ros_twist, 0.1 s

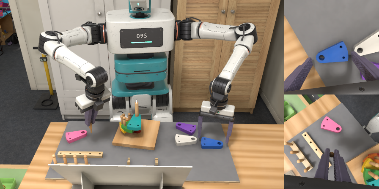R 478 -244 966, -27 -21 -94, -60 80 -1, 12. L 499 279 857, 0 0 -100, -40 -92 0, 108. Base. Camera 1426 -102 1681, -84 7 -53, 9 100 -1

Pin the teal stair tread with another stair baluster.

right_twist: {linear: {x: -0.044, y: 0.253, z: 0.039}, angular: {x: 0.02, y: -0.02, z: 0.23}}
right_gripper: {position: 0.000}
left_twist: {linear: {x: 0.000, y: 0.000, z: 0.000}, angular: {x: 0.00, y: 0.00, z: 0.00}}
left_gripper: {position: 0.108}
cmd_vel: {linear: {x: 0.000, y: 0.000}, angular: {z: 0.00}}
